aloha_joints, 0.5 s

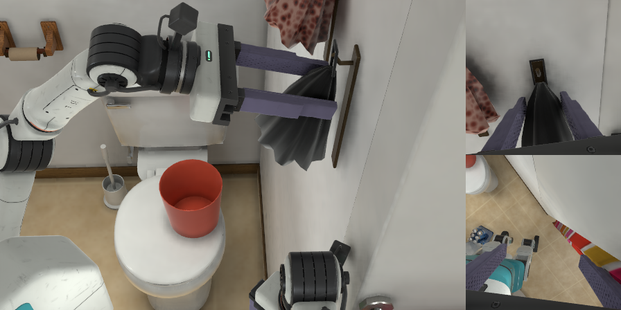R joints -8 139 50 99 147 -107 45, 304 -242 854, 0 0 -100, 0 -100 0, 128. L joints 147 4 -75 44 -74 66 -163, 480 -106 1198, 70 -67 -26, -69 -72 0, 60. Torso joints 405. Camera 10 -395 1755, 45 42 -79, 69 -73 0
[2.574, 0.062, -1.311, 0.769, -1.285, 1.148, -2.840, 0.47, -0.132, 2.429, 0.868, 1.729, 2.568, -1.860, 0.780, 1.00, 0.405]

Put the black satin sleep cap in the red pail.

[2.631, 0.304, -1.324, 1.113, -1.253, 1.175, -2.682, 0.41, -0.132, 2.428, 0.867, 1.727, 2.568, -1.861, 0.779, 1.00, 0.404]
